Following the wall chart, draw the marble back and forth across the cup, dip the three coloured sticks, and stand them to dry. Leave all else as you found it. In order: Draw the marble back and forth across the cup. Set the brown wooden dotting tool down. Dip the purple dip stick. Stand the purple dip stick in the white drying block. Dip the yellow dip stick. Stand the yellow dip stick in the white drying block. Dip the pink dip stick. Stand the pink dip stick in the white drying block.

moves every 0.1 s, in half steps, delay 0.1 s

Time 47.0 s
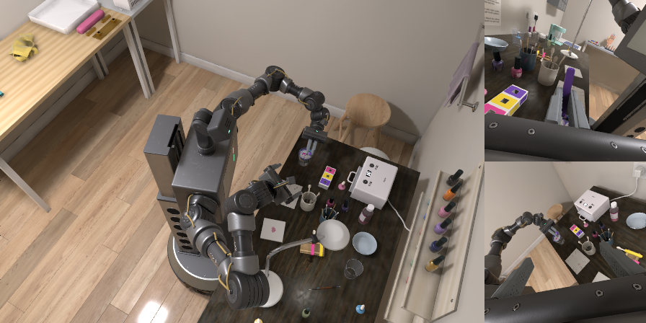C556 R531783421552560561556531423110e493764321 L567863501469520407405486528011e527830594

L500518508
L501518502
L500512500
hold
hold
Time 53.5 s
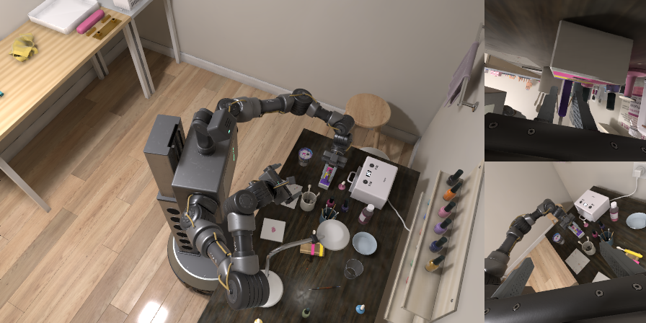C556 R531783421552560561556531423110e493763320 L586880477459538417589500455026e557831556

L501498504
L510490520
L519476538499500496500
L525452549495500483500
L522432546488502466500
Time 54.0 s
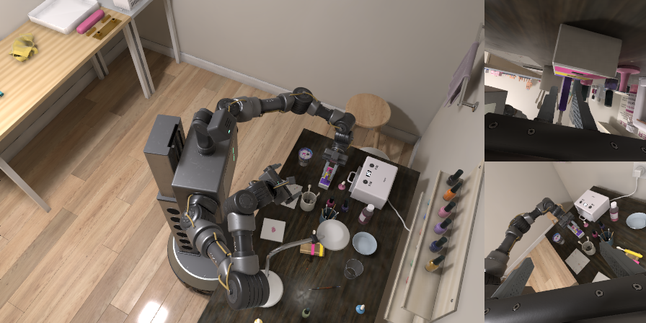C556 R531783421552560561556531423110e493763320 L588878481459538417589499455026e557828556

L507418531483502449500
L491412513484504436500
L473416493486506431500
L460420478490510428500
L444430466494512427500
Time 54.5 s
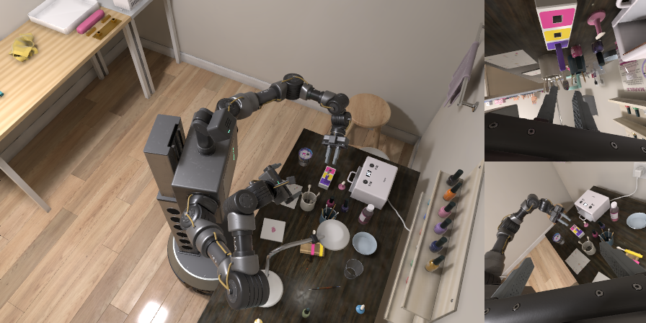C556 R531783421552560561556531423110e493764320 L589859487475544414578456455026e547823576

L435440456496516428500e467480543
L424450447500520429500
L422458439504526428500
L420468433507530429500
L423478427510534433500
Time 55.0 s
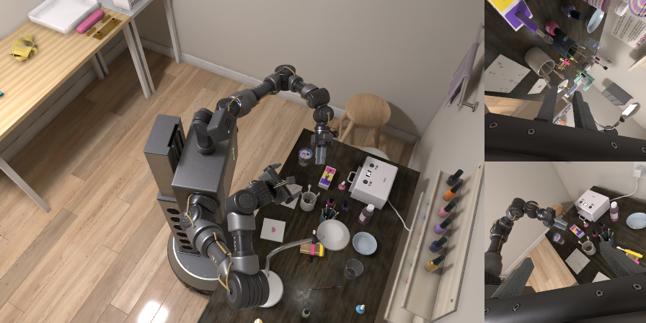C556 R531783421552560561556531423110e493764320 L572844475493553416528420447026e541818584

L427488421510540435500
L436498414513544436500
L447508411514546440500
L461514409514548442500
L476524409515552444500
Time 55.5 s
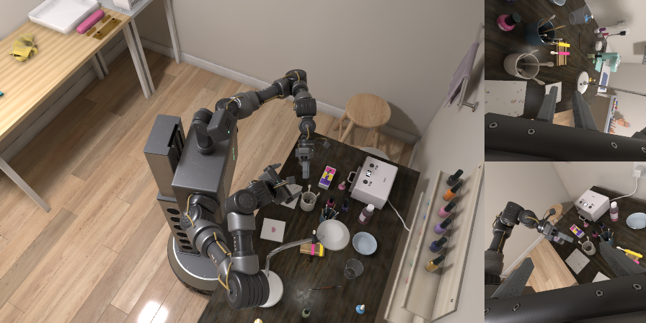C556 R531783421552560561556531423110e493763321 L556842455499563423462428442026e554813568

L490532407516554446500e549476375
L506540407517554449500
L521546407517554449500
L537552410519552451500
L549560411521552450500
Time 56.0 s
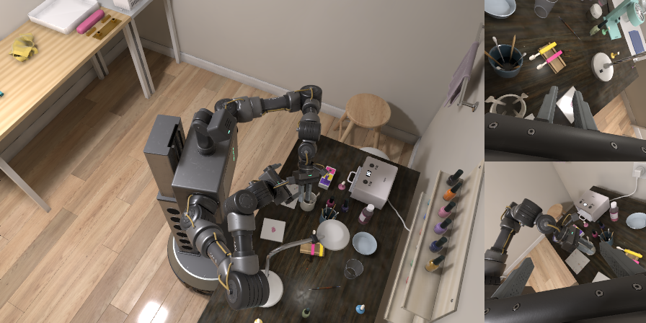C556 R531783421552560561556531423110e493764321 L554850431497575434413465465026e566808536

L559566414522548452500
L564572419524546454500
L563574430525540457500
L556572440524534460500
L538560458518524468500
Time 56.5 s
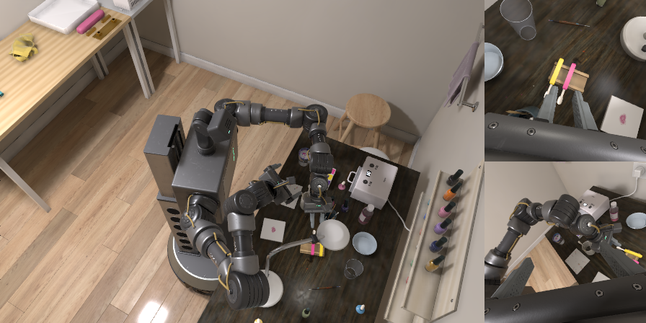C556 R531783421552560561556531423110e493764321 L568867410505587451400508504026e566805505

L520540476510512478500
L510520491505504490500
L504508501
L501502502500500500500
hold
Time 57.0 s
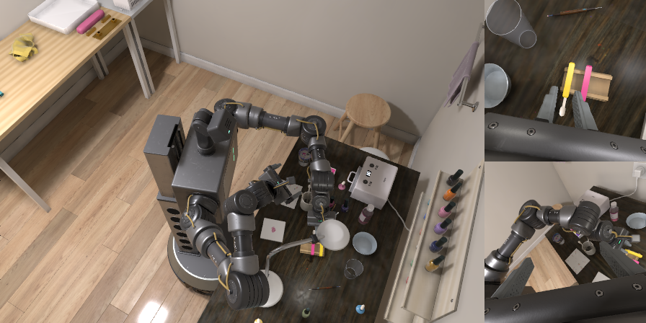C556 R531783421552560561556531423110e493764321 L574877404514590458404523517026e563805493

hold
L497514490
L497530482
L497542476498500501500
L500540477
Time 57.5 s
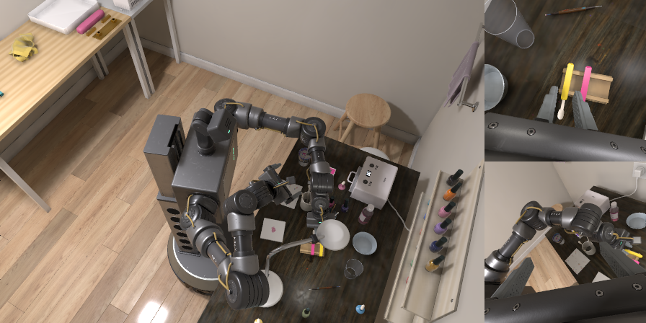C556 R531783421552560561556531423110e493764321 L573881401514590458404523517026e562809490

L500534485
L502526491
L503524495
L505520494
L503512497
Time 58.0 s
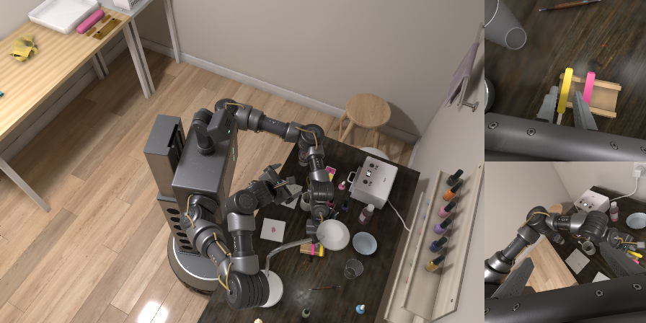C556 R531783421552560561556531423110e493764321 L573888398513590458404523517026e561813487

hold
hold
L500498500500498500474
hold
L500500500500500500500
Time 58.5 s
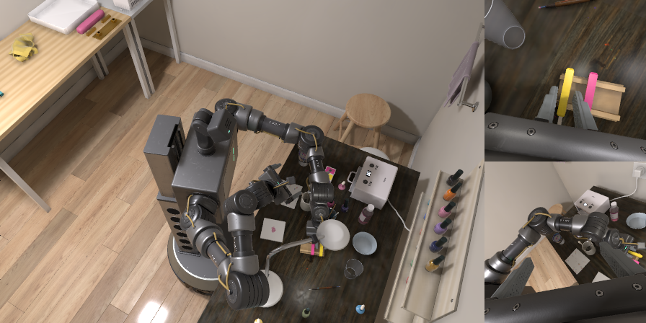C556 R531783421552560561556531423110e493764321 L574890398514590458404523517020e561814487

hold
hold
hold
L494476502
L485452504
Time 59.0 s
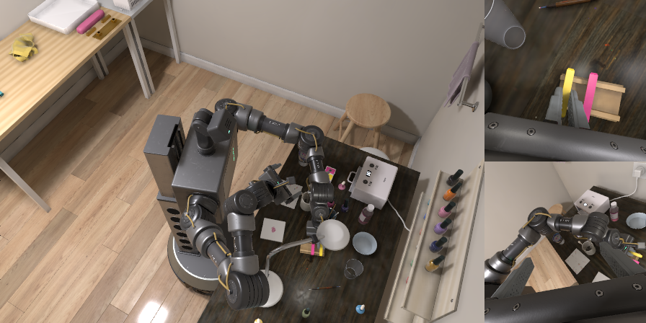C556 R531783421552560561556531423110e493764321 L574890398514589457404523517011e561814487

L462434511496500507500
L434432525490502517500
L413436546486502523500
L404446563486504523500
L404454578486504523500
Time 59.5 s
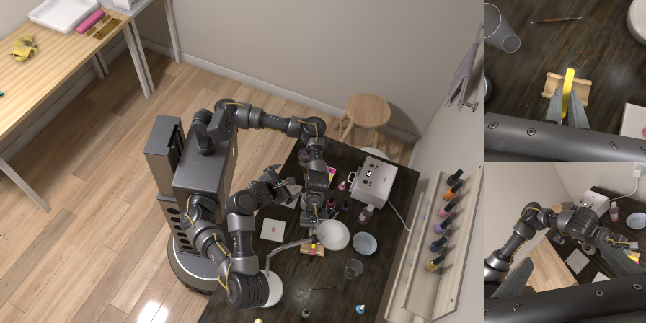C556 R531783420552559561556531423110e493764320 L562875402506588452402515516011e564808496

L411456588485502521500
L422460599483502521500e510508620
L433464609483502520500
L448468617483504520500
L462470621484504517500
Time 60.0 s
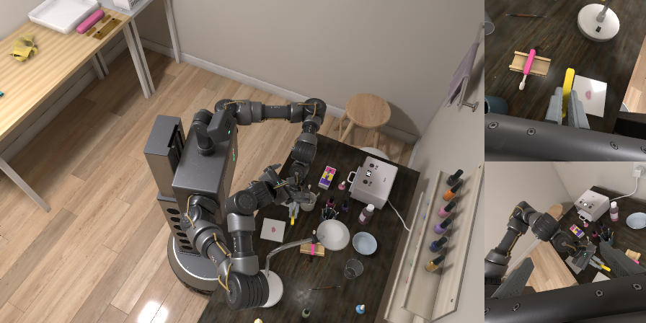C556 R531783421552559561556531423110e493764321 L541864425491580440401501517011e567810525

L475474624484502515500
L487476627482502511500
L497478628482502509500
L505482627483504507500e399510669
L514484629483504505500e385500656
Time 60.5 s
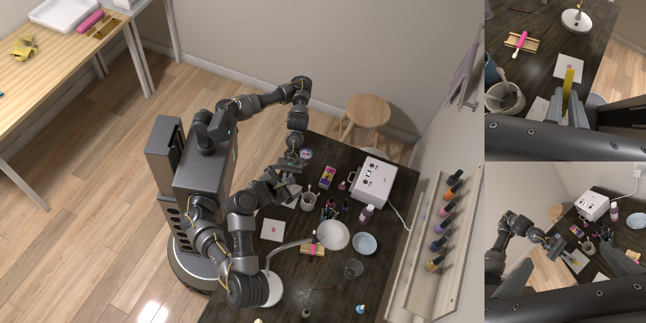C556 R531783421552559561556531423110e493764321 L536857459481567429402493519011e549817575

L521486629482504503500
L526490626484504503500
L532494624484504501500
L536496625484504496500
L536500625484506494500
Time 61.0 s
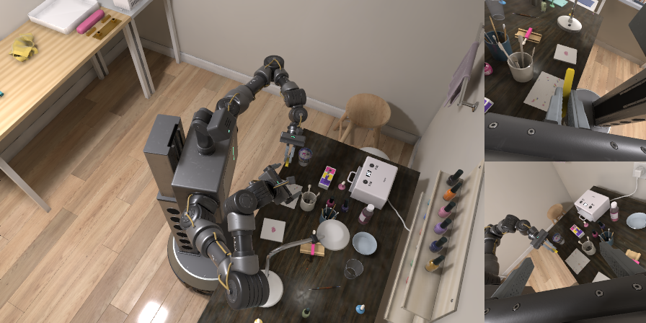C556 R531783421552560561556531423110e494763320 L541854488478557421403494523011e524815599

L535502623483508490500
L533508615480508489500
L525516586482510487500
L517520553485510484500
L509514524490506488500
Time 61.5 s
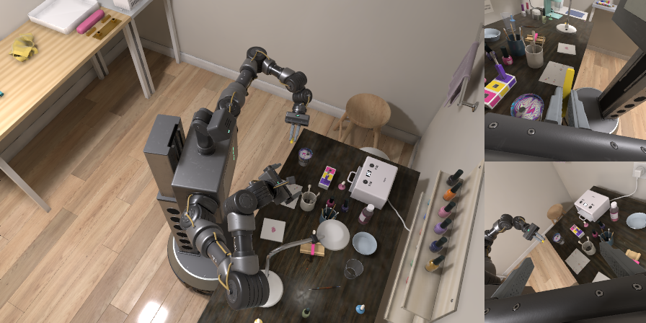C556 R531783421552560561556531423110e493763320 L549856519477545414405508530011e505812609

hold
hold
hold
hold
L505498476492502502500
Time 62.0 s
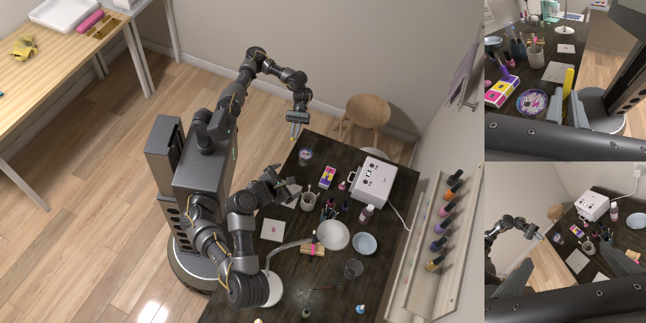C556 R531783421552560561556531423110e494763320 L549857521477543413406513531011e505812609

L513494451485502504500
L519490428477500507500
L522488419473500508500
L522494425473500508500e543532475
L521504442477500507500
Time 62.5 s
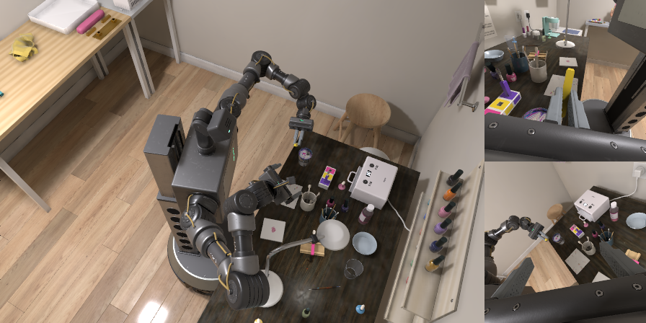C556 R531783421552560561556531423110e494763320 L553855508475530408406513530011e512817605

L518516474
L513524501494498502500
L510526514
L506524515
L508520512
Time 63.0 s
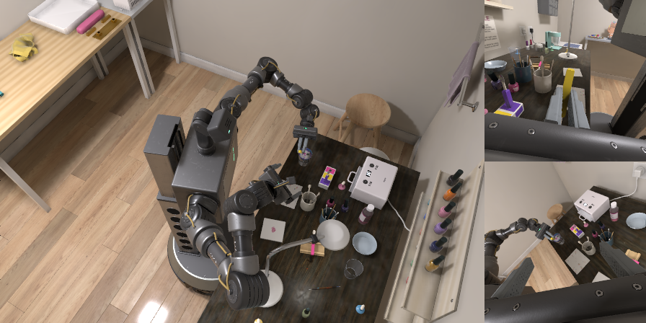C556 R531783421552560561556531423110e493763320 L557860503474519405405514528011e518823602

L507520510
L507518510
L503518510
L502518506
L501518502
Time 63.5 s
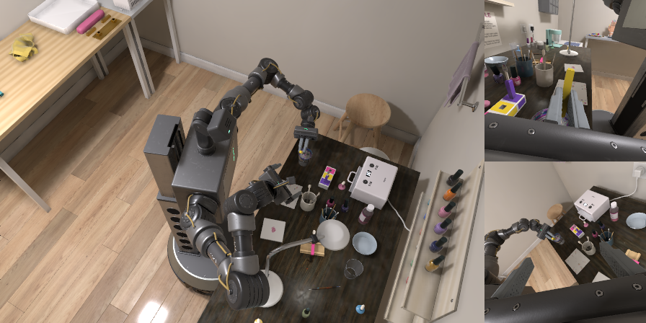C556 R531783421552560561556531423110e493763320 L559864505474519405405514528011e518824601

L500512500
hold
hold
hold
hold
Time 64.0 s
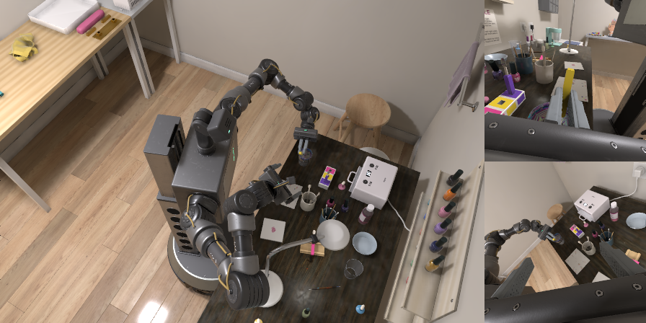C556 R531783421552560561556531423110e493763320 L559867506474519405405514528011e519825601

hold
hold
L500490500
L500480500
L496472493499500498500
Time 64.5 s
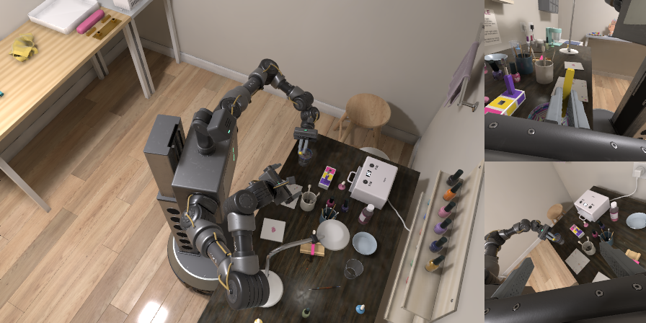C556 R531783421552560561556531423110e493763320 L559866506474519405405513528011e518824601

L492468486
L488462479
L486460475501500504500
L487464477506498521500
L491470482514494540500
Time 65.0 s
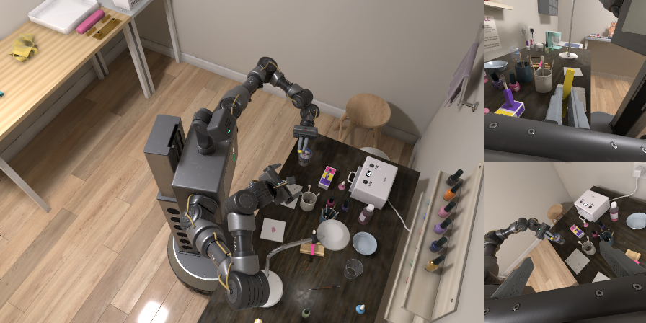C556 R531783421552560561556531423110e493763320 L557858502474519405405513528011e517822602

L497480488521490558500
L502488491526488568500
L507494494527486573500
L509494495530484577500
L510496497530484577500
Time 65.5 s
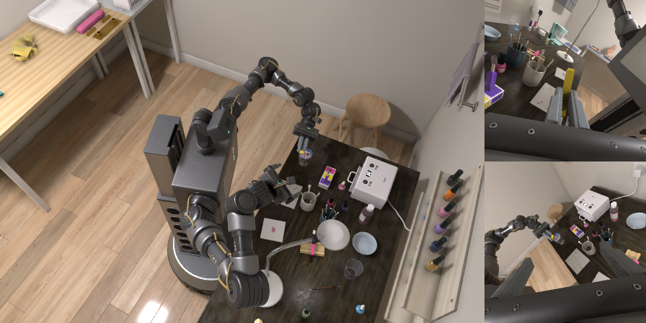C556 R531783421552560561556531423110e493763320 L556853498472522407409462518011e519822601

L512496497530484575500e522496490
L515500496530484575500
L518500497532482574500
L520502496533482572500
L522502498533482572500
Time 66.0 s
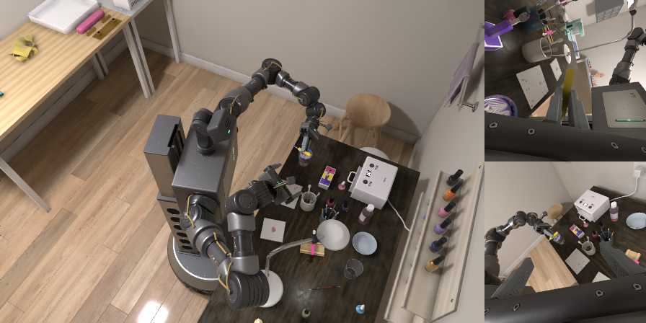C556 R531783421552560561556531423110e493764321 L560853498469527409453412490011e524822598

L525506499533480572500
L527508500535480571500
L531510499537478571500
L534510496536478569500
L538514495537478571500
